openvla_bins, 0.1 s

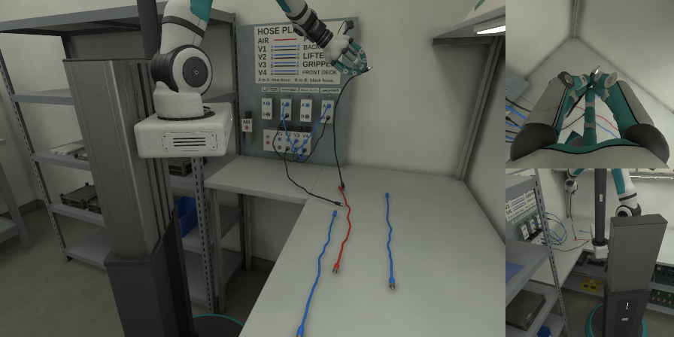R 381 -355 982, 81 56 17, -37 71 -60, 11, tips 0 -13 147, 12 -4 147, 8 11 147, -8 11 147, -12 -5 147. Base. Camera 530, -2 -93 -37

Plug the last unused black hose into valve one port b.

114 136 138 119 117 127 0 128 128 128 128 128 128 128 128 128 128 127 127 128 128 128 128 128 128
